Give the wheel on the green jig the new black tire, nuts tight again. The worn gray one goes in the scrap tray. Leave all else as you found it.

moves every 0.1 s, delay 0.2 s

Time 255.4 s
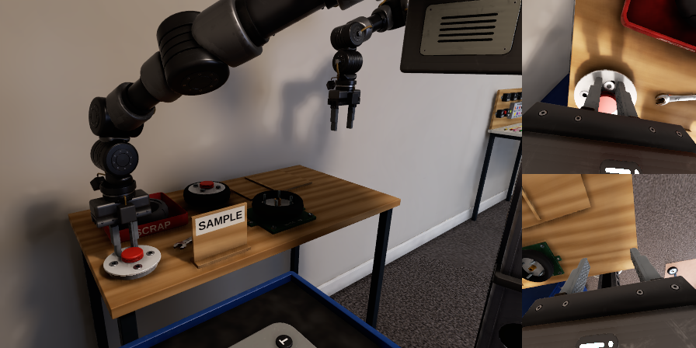C518 R570549535500600500580500559070e616453563 L427598413500600500577500564024e473495391

hold
L500501500500500500497
hold
L500501500500500500497
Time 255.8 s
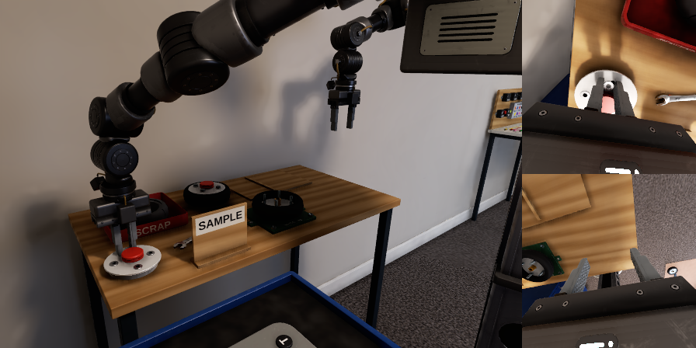C518 R570549535500600500580500559070e616453563 L427598413500600500577500564018e473495391

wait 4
L500499501
L500498502
L499498504
L499499505
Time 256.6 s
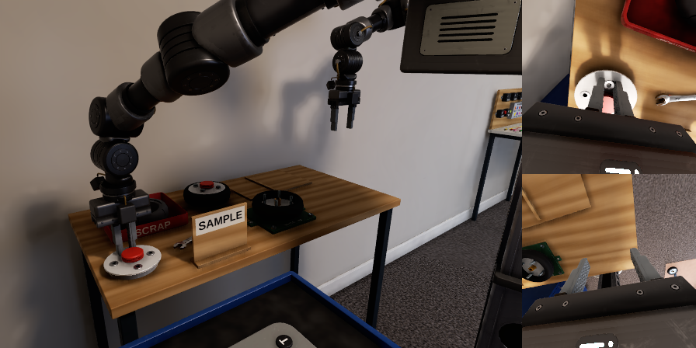C518 R570549535500600500580500559070e616453563 L427598413500600500577500564016e473495391

hold
L500500502
hold
hold
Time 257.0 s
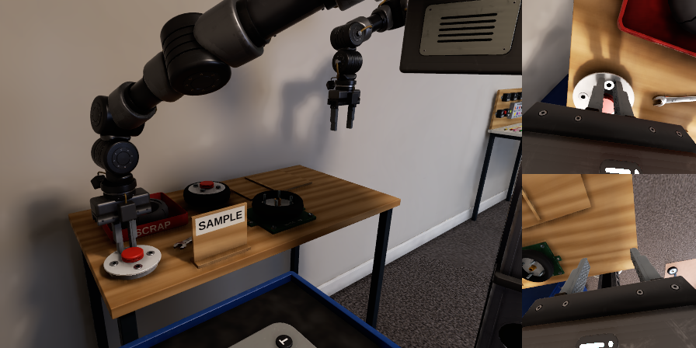C518 R570549535500600500580500559070e616453563 L426598415500600500577500564016e474495393

hold
hold
L502500499
L503500499
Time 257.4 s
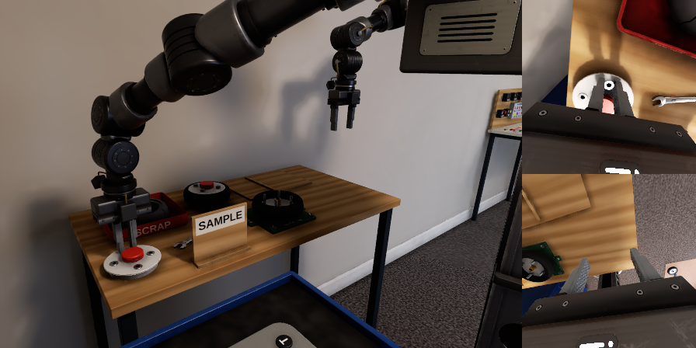C518 R570549535500600500580500559070e616453563 L426598415500600500577500564016e474495394

hold
hold
L500500499
hold
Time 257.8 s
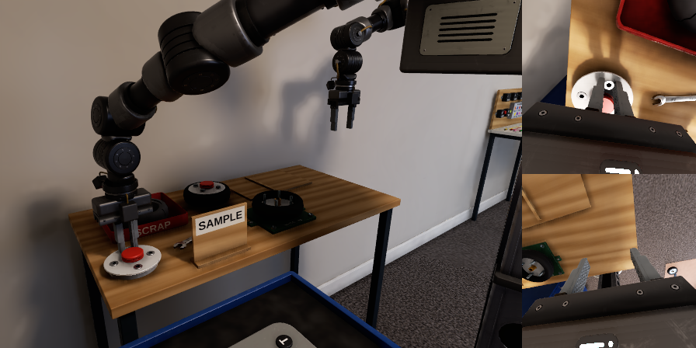C518 R570549535500600500580500559070e616453563 L427598415500600500577500564016e473495392

hold
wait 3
L501500501
hold
hold
